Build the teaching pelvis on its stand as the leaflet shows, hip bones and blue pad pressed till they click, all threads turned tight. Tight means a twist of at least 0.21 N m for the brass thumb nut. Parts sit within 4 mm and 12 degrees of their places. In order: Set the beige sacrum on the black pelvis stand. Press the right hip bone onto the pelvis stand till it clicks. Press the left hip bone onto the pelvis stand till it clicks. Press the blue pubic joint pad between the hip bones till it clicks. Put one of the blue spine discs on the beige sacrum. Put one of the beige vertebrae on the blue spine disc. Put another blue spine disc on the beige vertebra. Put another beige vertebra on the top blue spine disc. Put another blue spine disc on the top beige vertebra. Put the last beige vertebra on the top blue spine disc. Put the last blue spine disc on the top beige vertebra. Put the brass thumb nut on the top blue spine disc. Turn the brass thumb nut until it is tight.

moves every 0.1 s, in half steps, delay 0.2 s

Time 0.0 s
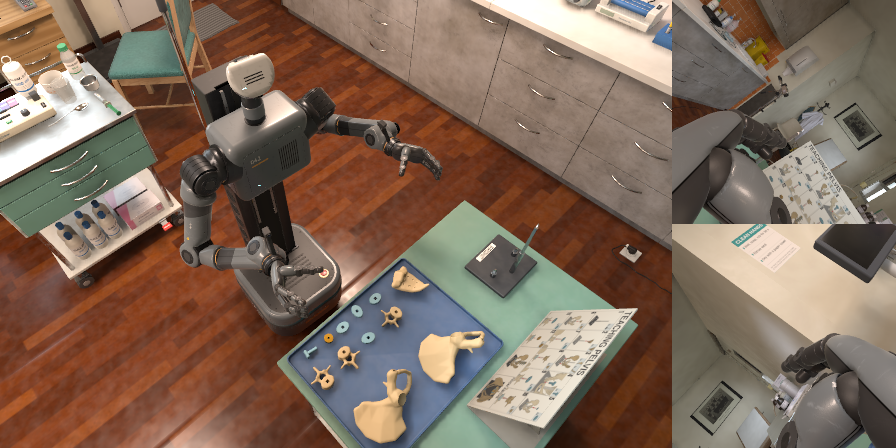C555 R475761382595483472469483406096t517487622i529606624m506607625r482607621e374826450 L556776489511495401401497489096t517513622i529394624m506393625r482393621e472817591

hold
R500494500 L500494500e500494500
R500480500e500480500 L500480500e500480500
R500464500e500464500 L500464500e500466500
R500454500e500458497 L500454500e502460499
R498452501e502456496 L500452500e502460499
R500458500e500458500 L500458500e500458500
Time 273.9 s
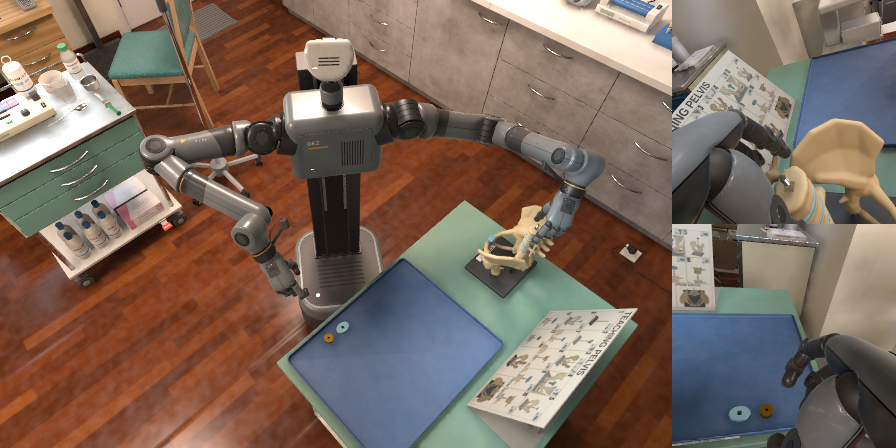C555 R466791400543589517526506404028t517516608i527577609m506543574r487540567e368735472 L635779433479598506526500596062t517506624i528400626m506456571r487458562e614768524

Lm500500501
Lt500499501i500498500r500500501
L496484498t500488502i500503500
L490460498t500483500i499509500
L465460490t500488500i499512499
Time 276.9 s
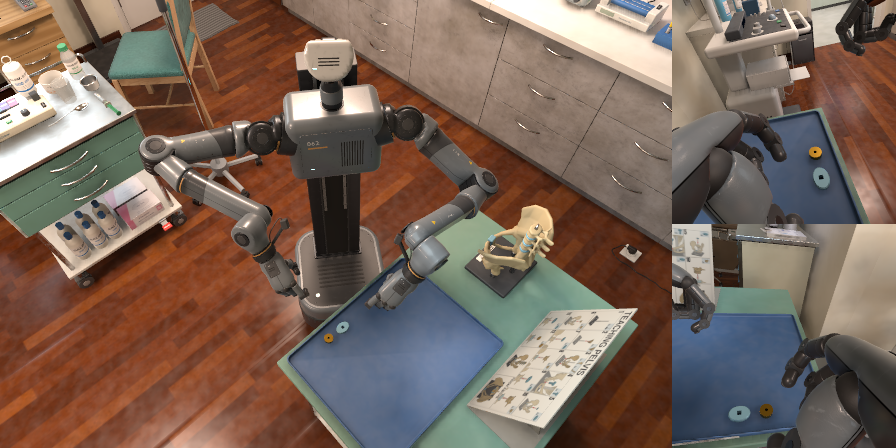C555 R466791400543589517526506404028t517516608i527577609m506543574r487540567e368735472 L516802393470591528559495581033t517487610i527421611m506456575r487460567e595780470

L437582477501508504500
L440582478501506504500
L448570481500506503500
L462552485498504501500
L479532491500502500500
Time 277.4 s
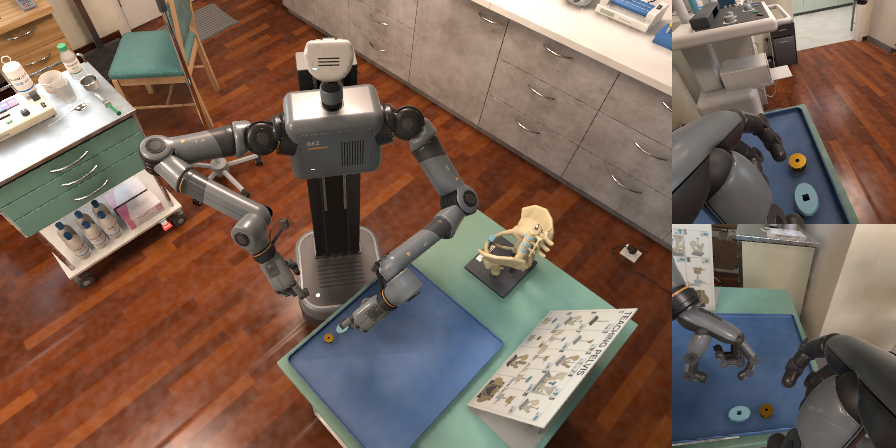C555 R465791400543589517526506404028t517516608i527577609m506543574r487540567e368735472 L499824387468589533565495576033t517487610i527421611m506456575r487460567e580787463

L492512496
hold
L500500500
hold
L500514503
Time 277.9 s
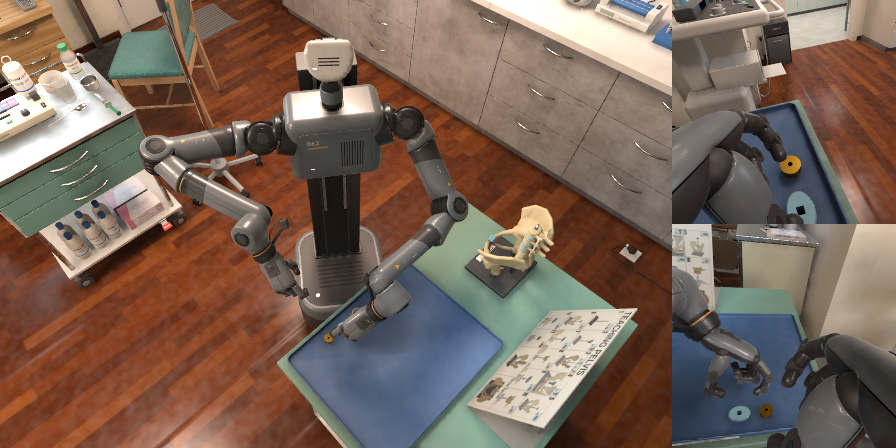C555 R466791400543589517526506404028t517516608i527577609m506543574r487540567e368735472 L495830385469589533566495575033t517487610i527421611m506456575r487460567e577788461

L496534508501500502500
L496546511503498503500
L496548508
L497544505
L497538505
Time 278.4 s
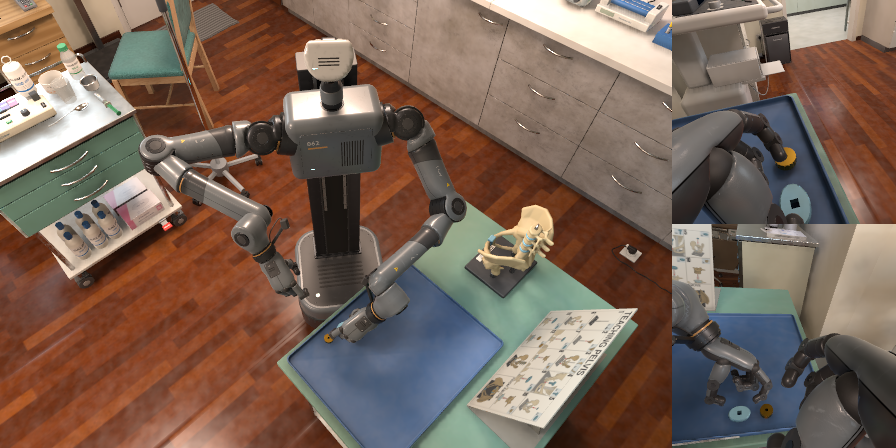C555 R465791400543589517526506404028t517516608i527577609m506543574r487540567e368735472 L494837387467588534566495575033t517487610i527421611m506456575r487460567e576792463

L498526504
L500512503
Li500499501
Li500498502
hold
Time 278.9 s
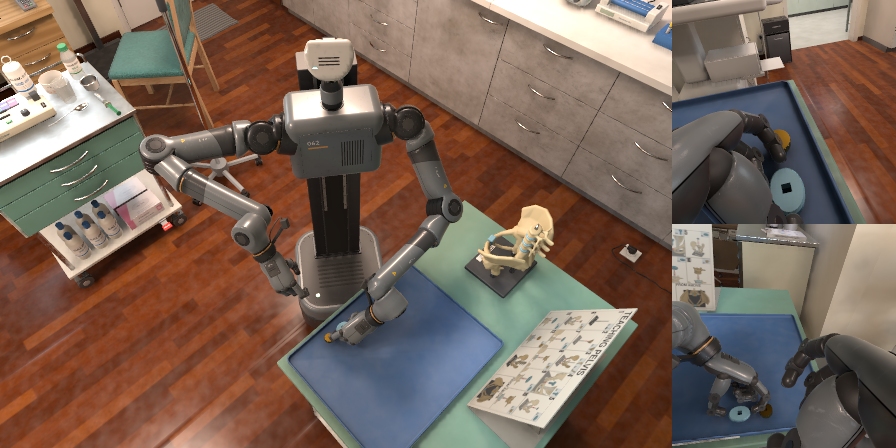C555 R466791400543589517526506404028t517516608i527577609m506543574r487540567e368735472 L494843387467588533565497576032t517487610i527422610m506456575r487460567e575793464

Li500497502
L498508501i500496502
hold
Li500495501
hold
